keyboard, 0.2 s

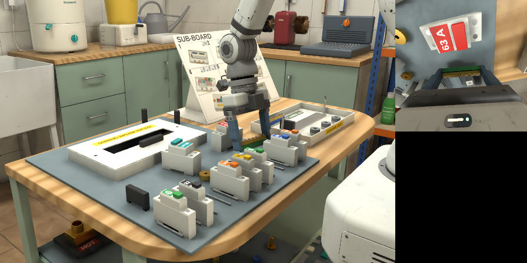R 129 325 838, 16 96 -21, 79 0 61, 89. Base. Camera 373, 0 34 94, 100 1 0

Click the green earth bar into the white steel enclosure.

> r4 x10
